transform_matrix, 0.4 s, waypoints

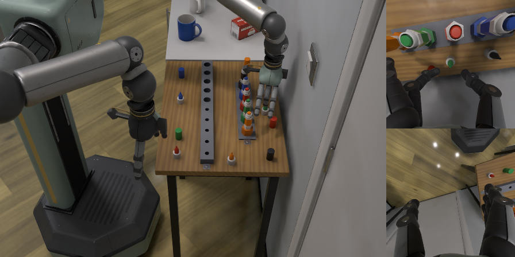R 418 -301 261, 0 0 -100, 0 100 0, 126, tips 0 -75 145, 23 74 147, 0 74 147, -23 74 147. L 682 188 80, -1 0 -100, -1 100 0, 42, tips 0 30 145, 23 -102 129, 0 -29 147, -23 -102 129. Base. Camera 734 -1008 1156, -18 66 -73, 97 25 -1
right matrix: -1.000 0.001 -0.002 0.418 0.001 1.000 0.001 -0.301 0.002 0.001 -1.000 0.261; gripper: 0.126; thumb: 0.000 -0.075 0.145; index: 0.023 0.074 0.147; middle: 0.000 0.074 0.147; ring: -0.023 0.074 0.147
left matrix: -1.000 -0.007 -0.009 0.682 -0.007 1.000 0.002 0.188 0.009 0.002 -1.000 0.080; gripper: 0.042; thumb: 0.000 0.030 0.145; index: 0.023 -0.102 0.129; middle: 0.000 -0.029 0.147; ring: -0.023 -0.102 0.129
base: 0.000 0.000 0.000

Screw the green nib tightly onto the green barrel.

right matrix: -1.000 0.001 -0.001 0.418 0.001 1.000 0.000 -0.301 0.001 0.000 -1.000 0.261
left matrix: -1.000 -0.007 -0.010 0.682 -0.007 1.000 0.002 0.188 0.010 0.002 -1.000 0.048; gripper: 0.021; thumb: 0.000 0.018 0.145; middle: 0.000 -0.017 0.147
